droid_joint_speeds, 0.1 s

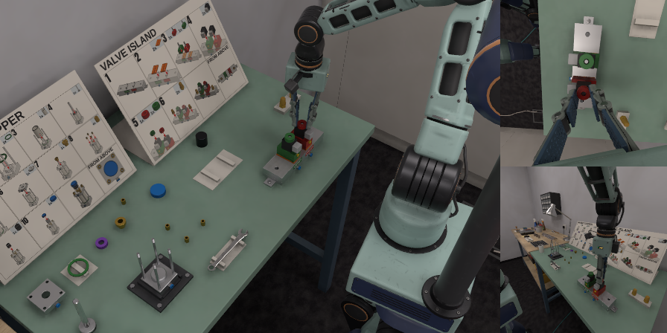R joints 89 39 70 119 -46 55 -95, 371 -223 118, 0 0 -100, 98 20 0, 24. Torso joints 430. Base. Camera 8 765 1115, 31 -59 -75, -89 -46 0

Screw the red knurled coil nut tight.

[0.00, 0.00, 0.00, 0.00, 0.00, 0.00, 0.00, 0.89, 0.000, 0.000, 0.000, 0.00]
